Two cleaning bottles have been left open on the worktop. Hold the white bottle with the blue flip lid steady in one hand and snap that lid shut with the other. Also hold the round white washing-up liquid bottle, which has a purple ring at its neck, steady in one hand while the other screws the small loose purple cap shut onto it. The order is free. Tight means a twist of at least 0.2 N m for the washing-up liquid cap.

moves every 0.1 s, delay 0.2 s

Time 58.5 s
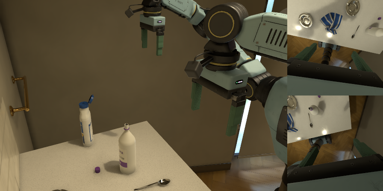C526 R510561476501600499457501590110e569539507 L541572368500600500457500590110e605533333

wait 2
R500501500e500499502 L500501500e500497498
Re500497504 Le500494497
Re500496505 Le499492496
Re500495506 Le499491495
Re500493507 Le499488494
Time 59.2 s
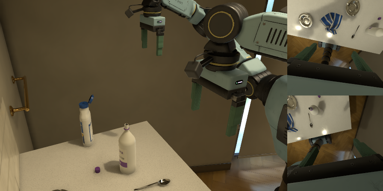C526 R510562476501600499456501590110e569538509 L541572368500600500457500590110e605531332

Re500492508 Le499486494
Re499492509 Le498485493
Re499492509 Le498485493
R499501501e499491508 Le498484494
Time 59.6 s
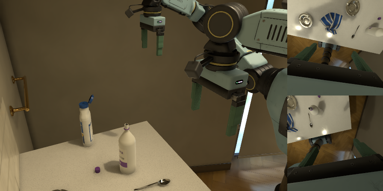C526 R510561476500600499457501590110e569535512 L541572368500600500457500590110e604525330

Re499491508 Le498484495
Re499491507 Le497485495
Re499492507 Le497486495
Re499492506 Le497486496
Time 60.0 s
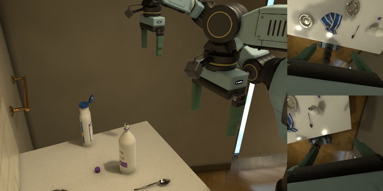C526 R510562476501600499457501590110e568531516 L541572368500600500457500590110e603518327

R500499500e499493505 L500499500e498488497
Re499494504 Le498490497
Re500494503 Le498491498
Re500495503 Le499493499
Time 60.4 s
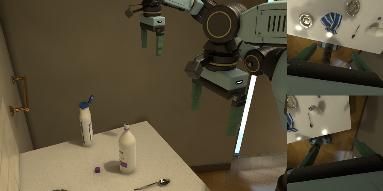C526 R510562476501600499456501590110e568528518 L541572368500600500457500590110e602513326

hold
R500499500e500499501 L500499500e499498499
hold
hold
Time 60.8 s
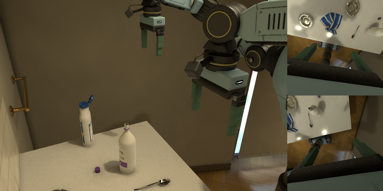C526 R510562476501600499457501590110e568526519 L541572368500600500457500590110e602511325

R500500500
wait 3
R500500502499501500500
R500502505498502500500
R499503508496503500500
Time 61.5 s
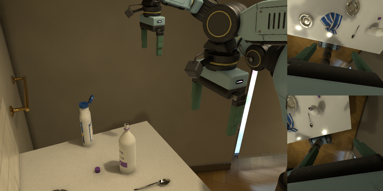C526 R510561477501600499457501590110e568526519 L541572368500600500457500590110e602511325

R499505509495503500500e506511509
R499507510494504500500e506514510
R499509511492505500500e505520511
R498511510491505500500e506524512
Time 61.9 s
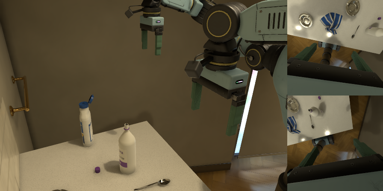C526 R510564480500600491462508592110e570532523 L541572368500600500457500590110e602511325

R497513508490504500500e503526510
R496516504489504499500e500530508
R495519500488504498500e498535506
R494522495489503498500e493535502
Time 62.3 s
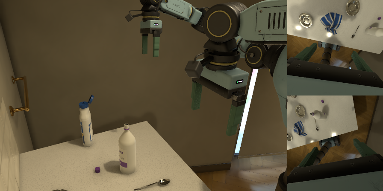C526 R508570483500597476468523592110e571544527 L541572368500600500457500590110e602511325

R492524489489502497500e492536499
R490526483491502496500e486535494
R488529478493503495500e483533489
R487529472496502495500e479528484
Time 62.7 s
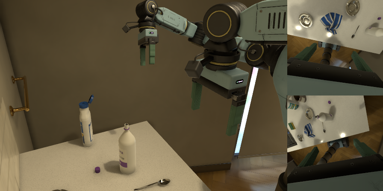C526 R505580479503592460473539588110e567560526 L541572368500600500457500590110e602510325

R488530469499502494500e478524481
R488528467502502494500e477516479
R489527467505502495500e476511477
R489523466507501496500e476508475
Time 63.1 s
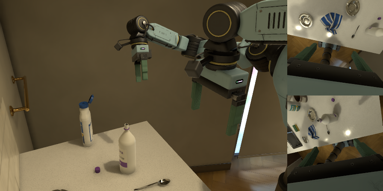C526 R499593465510590458480543588110e557570518 L541572368500600500457500590110e602511325

R490519465508501497500e477505474
R490514466509500499500e478499474
R491510468509500501500e480496475
R492507471510500502500e482493476
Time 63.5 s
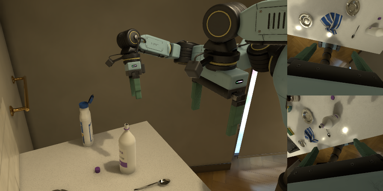C526 R495602450514594469482533593110e547573507 L541572368500600500457500590110e602511325

R492504474510500503500e483491476
R491500477510500504500e486490478
R492499480509500505500e488487481
R493497484508500505500e490488483
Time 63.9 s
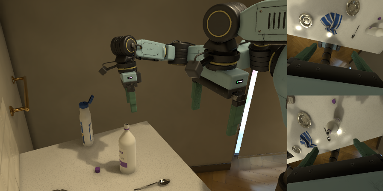C526 R491603438510598485481517597110e539569496 L541572368500600500457500590110e602511325

R494496487507500505500e491489484
R494497489507500504500e493489486
R495496492505500504500e495491490
R497497495503500503500e497494494
